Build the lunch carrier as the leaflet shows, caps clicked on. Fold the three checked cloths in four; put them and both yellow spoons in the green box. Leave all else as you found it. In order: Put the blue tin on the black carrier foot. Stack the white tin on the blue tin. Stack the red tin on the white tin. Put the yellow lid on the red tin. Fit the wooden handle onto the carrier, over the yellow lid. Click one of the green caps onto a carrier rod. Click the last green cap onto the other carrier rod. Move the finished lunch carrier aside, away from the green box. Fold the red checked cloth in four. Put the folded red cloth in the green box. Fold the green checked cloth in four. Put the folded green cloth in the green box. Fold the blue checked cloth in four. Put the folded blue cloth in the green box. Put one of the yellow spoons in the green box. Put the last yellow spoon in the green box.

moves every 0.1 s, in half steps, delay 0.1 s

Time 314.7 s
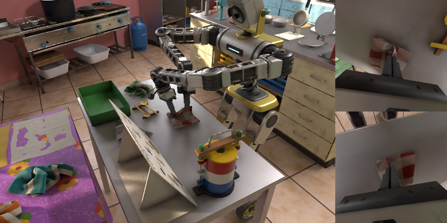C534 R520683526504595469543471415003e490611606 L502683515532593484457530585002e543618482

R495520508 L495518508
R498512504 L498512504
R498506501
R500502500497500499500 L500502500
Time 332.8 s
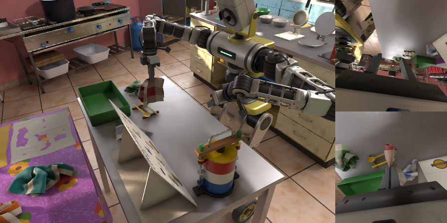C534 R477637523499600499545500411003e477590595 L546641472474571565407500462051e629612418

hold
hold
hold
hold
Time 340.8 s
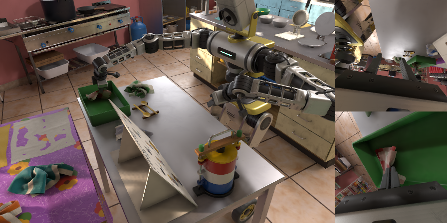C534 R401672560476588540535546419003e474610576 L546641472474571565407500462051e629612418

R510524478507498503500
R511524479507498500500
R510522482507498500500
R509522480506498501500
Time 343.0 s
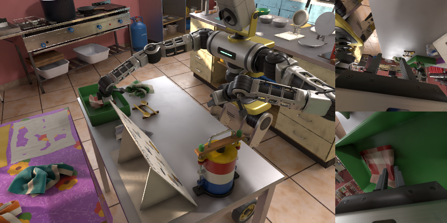C534 R405686550472583548536556425018e477620565 L546641472474571565407500462051e629612418

R506484487493500497500
R511478484492500495505
R514468484489500493500
R513460490483500492503e488460533
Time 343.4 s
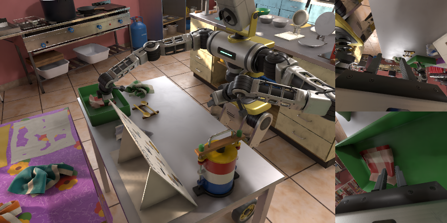C534 R407682547474586544538551423023e476617566 L546641472474571565407500462051e629612418

R510452496479500489500e490460544
R511446503478500488503e493462549
R512446509477502486500e494470551
R512446516477502486500e498470553
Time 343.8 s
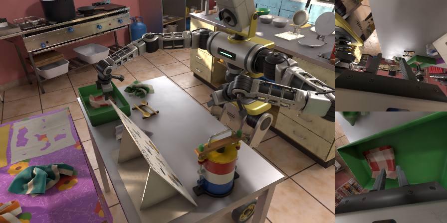C534 R410671546481593530541535416029e474609576 L545641472473571565407500462051e629613418

R515452524479500485500e497478552
R516454525482500486503
R514466522485502488500
R510478515490502492500
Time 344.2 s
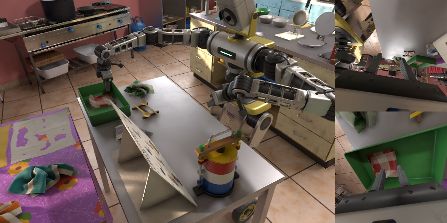C534 R413661551491598515544518412032e474604587 L546641472474571565407500463051e629612418

R504488507497500495500
hold
hold
hold
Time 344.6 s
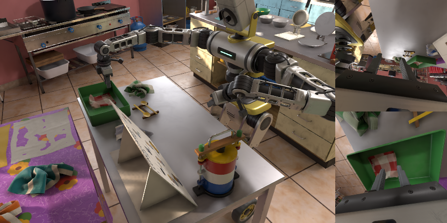C534 R414658552494599512544514411032e474603590 L546641472474571565407500462051e629612418

R511502507497498499500
R524502516496496498500
R543500527492492495500
R560500536491488494500
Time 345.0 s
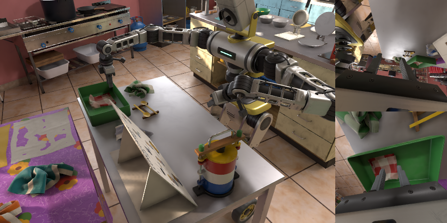C534 R418659554495599510546512412032e475603595 L546641472474571565407500462051e629612418

R572502544489484493500
R576504547489484493500
R577508548491484494500e540502586
R577512548494482494500
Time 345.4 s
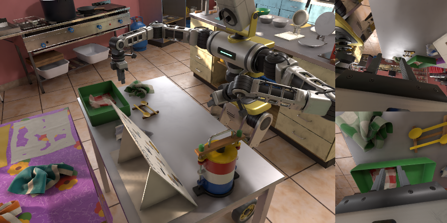C534 R433659564498600502556503417032e481604615 L546641472474571565407500463051e629612418

R576516549497480495500
R575520552501480497500
R575522552502482499500
R573524549499482498500
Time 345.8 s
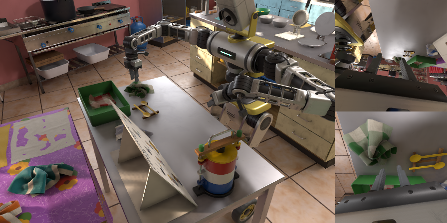C534 R450663574499600500567500426032e491606631 L546641472474571566407500463051e629612418

R566528546499482498500
R561534542502484499500
R550542535502488499500
R539544528499490498500
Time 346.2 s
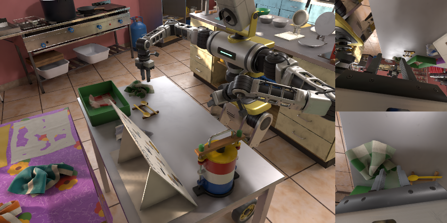C534 R464669584499600500576500435032e503609643 L546641472474571565407500463051e629612418

R526536519
R516524511500496500500
R509512506
hold
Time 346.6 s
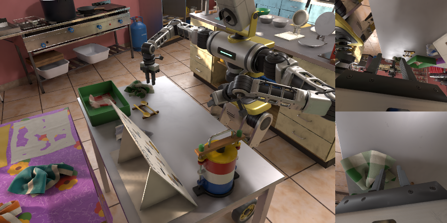C534 R470676587500600500579500439032e509610646 L546641472474571565407500463051e629612418

hold
hold
R500506500
R500516500500498500500
R499528503502496499500
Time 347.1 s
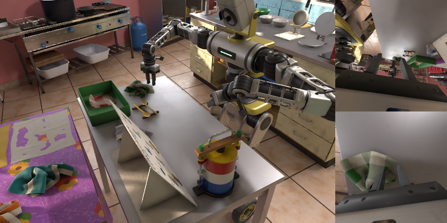C534 R470677587500600499579500439032e510610647 L546641472474571565407500462051e629612418

R499536503502494499500
R501538502500494500500
R501534502500496500500
R500528500
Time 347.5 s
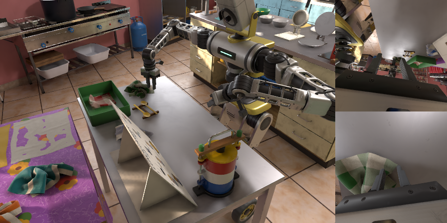C534 R470685588500600500581500442032e508610646 L546641472474571565407500462051e629612418

R500522500
R500516500
R500510500
hold
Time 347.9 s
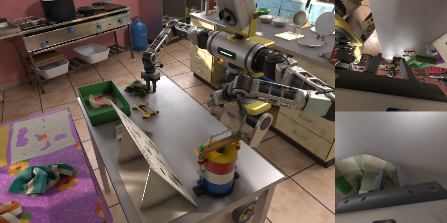C534 R470689588500600500582500442032e507610645 L546641472474571565407500462051e629612418

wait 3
R500502500
hold
R500504500
hold
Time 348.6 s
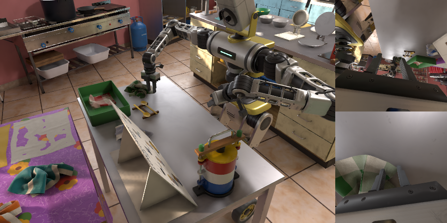C534 R470690588500600500582500442032e506610645 L546641472474571565407500462051e629612418

R500502500500500500494
R500502500
hold
R500504500
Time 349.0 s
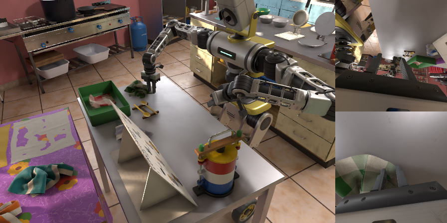C534 R470690588501600500582500442026e506610644 L546641472474571565407500462051e629612418

R500504500500500500493
hold
hold
R500504500
R500504500500500500495
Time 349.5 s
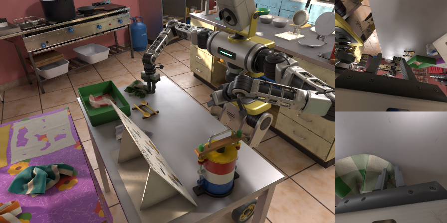C534 R470691588500600500582500442019e506610644 L546641472474571565407500462051e629612418

hold
hold
hold
R498506501500500500495
hold
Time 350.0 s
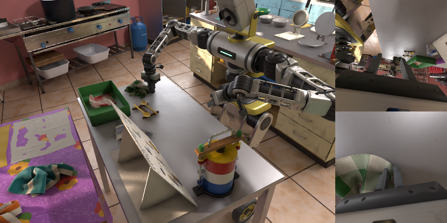C534 R470691588500600500582500442014e506610644 L546641472474571565407500462051e629612418

R501504502
hold
R501506502500500500497
hold
R501506502502500499505
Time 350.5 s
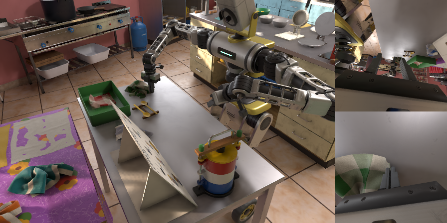C534 R470691588500600500582500442003e506610645 L546641472474571565407500462051e629612418

hold
R500504500500500500495
hold
hold
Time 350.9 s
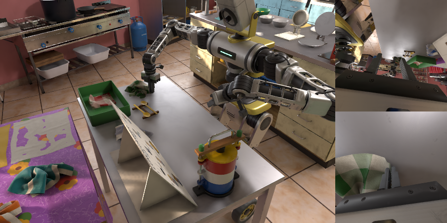C534 R470691588500600500582500442002e506610644 L546641472474571565407500462051e629612418

R501506502
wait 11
Re499498498
hold
Re499500498
Re499500498
